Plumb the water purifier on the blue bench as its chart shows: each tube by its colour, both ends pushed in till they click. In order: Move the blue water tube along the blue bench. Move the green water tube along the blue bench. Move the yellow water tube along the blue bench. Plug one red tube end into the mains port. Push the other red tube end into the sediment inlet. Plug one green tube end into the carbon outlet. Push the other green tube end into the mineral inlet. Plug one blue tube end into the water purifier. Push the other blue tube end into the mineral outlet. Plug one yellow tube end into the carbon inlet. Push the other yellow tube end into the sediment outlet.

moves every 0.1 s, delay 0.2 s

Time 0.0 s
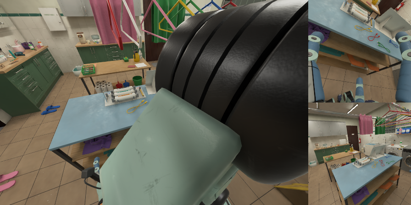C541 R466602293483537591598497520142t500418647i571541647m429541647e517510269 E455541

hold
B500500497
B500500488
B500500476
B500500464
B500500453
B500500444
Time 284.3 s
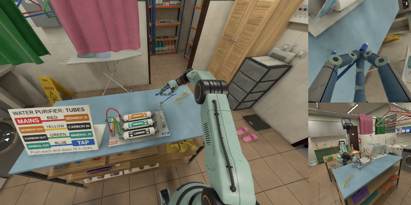C545 R519630409425566495455455577000t500493647i503503647m492506647e557562329 E488546

hold
hold
hold
hold
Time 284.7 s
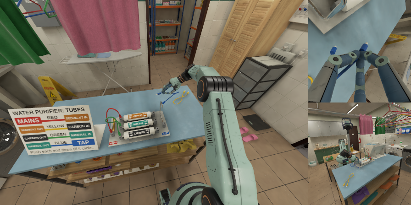C546 R520628408427568495453456577000t500493647i503503647m492506647e557561329 E488546

R499500499
hold
hold
hold
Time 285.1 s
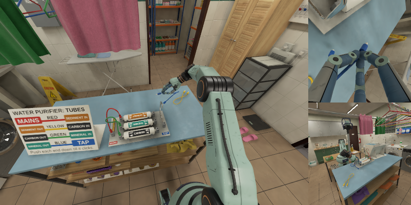C546 R520628408427568495453456577000t500493647i503503647m492506647e557561328 E488546

hold
hold
hold
hold
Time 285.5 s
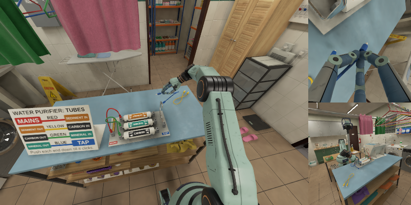C546 R520628408427568495453456577000t500493647i503503647m492506647e557561329 E488546

hold
hold
hold
hold
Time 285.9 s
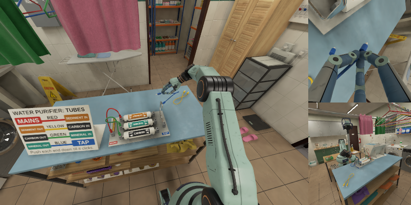C545 R520628408427568495453456577000t500493647i503503647m492506647e557561329 E488546

hold
hold
hold
hold
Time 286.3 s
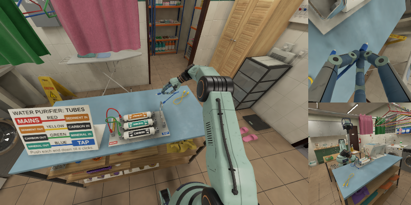C545 R520628408427568495453456577000t500493647i503503647m492506647e557561329 E488546

hold
hold
hold
hold
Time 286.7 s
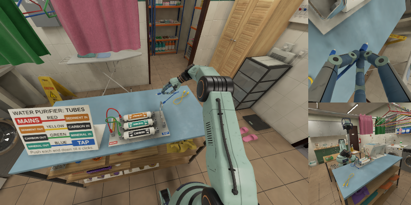C545 R520628408427568495453456577000t500493647i503503647m492506647e557561329 E488546

hold
hold
hold
hold
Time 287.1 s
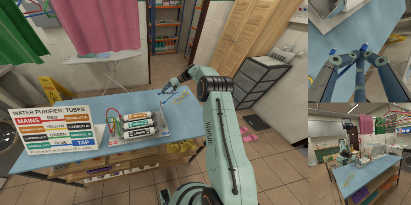C545 R520628408427568495453456577000t500493647i503503647m492506647e557561329 E488546

hold
hold
hold
hold
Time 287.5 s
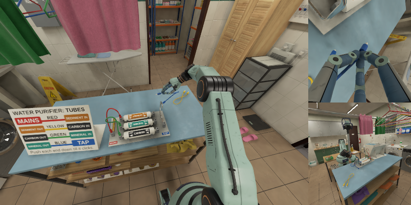C545 R520628408427568495453456577000t500493647i503503647m492506647e557561329 E488546

hold
hold
hold
hold
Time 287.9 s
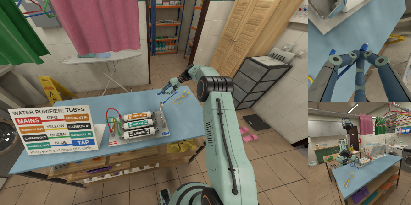C545 R520628408427568495453456577000t500493647i503503647m492506647e557561329 E488546

hold
hold
hold
hold
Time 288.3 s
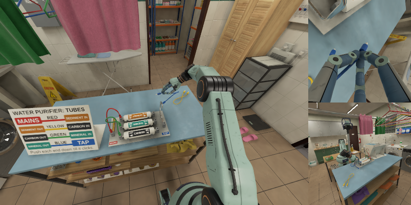C545 R520628408427568495453456577000t500493647i503503647m492506647e557561329 E488546

hold
hold
hold
R517487495503496496500
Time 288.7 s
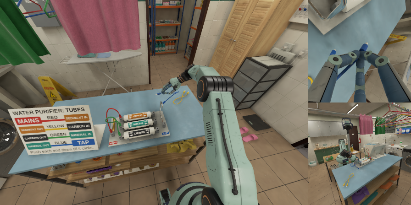C545 R520628408427568495453456577000t500493647i503503647m492506647e557561329 E488546

R534473488506493492500
R541467481507491490500
R538471477506490490500
R530479475507490489500
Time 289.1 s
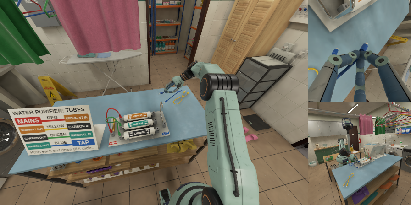C546 R530621404433574494445455571000t500493647i503503647m492506647e560552324 E488546

R521487472509489488500
R515491468509489487500
R512494465509489487500
R510496464508488487500
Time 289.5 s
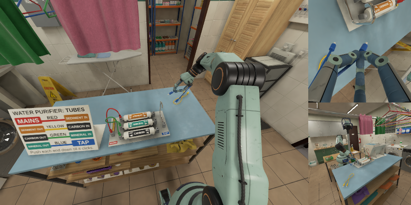C546 R542614392447585495428458556000t500493647i503503647m492506647e560536311 E488546

R508497464507487487500
R504499465507487486500
R500501465507488486500
R496502468508488487500
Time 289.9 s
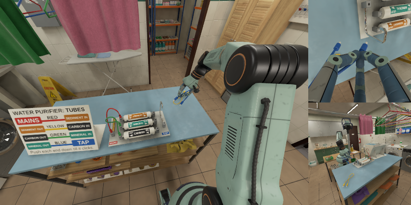C545 R546613377464593499413467537000t500493647i503503647m492506647e555523296 E488546

R493504473508488488500
R489506475509489488500
R486506475509489488500
R484507475508488487500
